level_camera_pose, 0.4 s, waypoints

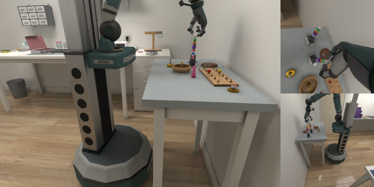R 298 63 940, -32 92 -22, 88 37 30, 17, tips 17 23 107, 17 68 108, 6 43 74. Base. Camera 1033, -1 39 92, 100 3 0
R574516485468592478588537530017t500500500i500500500m500500500 B500500500

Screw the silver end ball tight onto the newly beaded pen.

R576519484475587457566548558015t500503500
